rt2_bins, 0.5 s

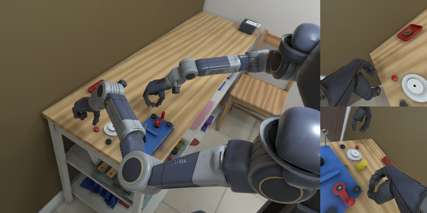R 507 -223 90, 0 0 -100, 97 25 0, 18, tips 15 28 124, 24 62 125, 6 61 125, -10 40 60, -21 41 54. L 663 21 106, 0 0 -100, -100 9 0, 39, tips 15 -20 124, 24 -73 125, 6 -74 125, -10 -40 66, -22 -39 59. Base. Camera 212 556 820, 24 -71 -66, -89 -43 15

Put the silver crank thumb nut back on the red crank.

0 83 177 143 128 129 124 246 128 130 127 128 127 127 128 127 127 128 129 127 127 129 126 128 128 128 128 128 128 153 128 128 128 128 128 128 128 128 128 128 128 128 128 128 128 128 128 128
